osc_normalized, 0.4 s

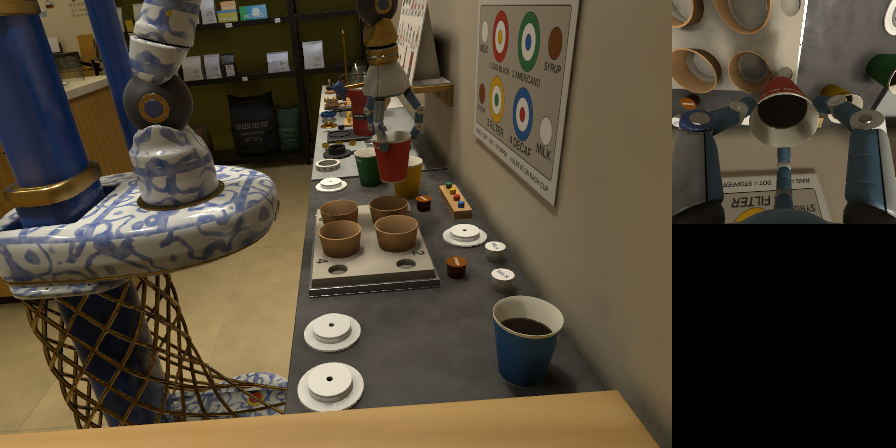R 471 121 200, 7 8 -99, 44 89 11, 73, tips 0 -43 147, 39 22 147, -39 22 146. Base. Camera 369 -808 453, -3 90 -43, 100 -1 -9

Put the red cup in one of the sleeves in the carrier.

[-0.092, -0.315, -0.119, 0.004, -0.001, 0.047, 0.19, 0.000, 0.000, 0.000, 0.000, 0.000, 0.000, 0.000, 0.000, 0.000, 0.000, 0.000, 0.000]
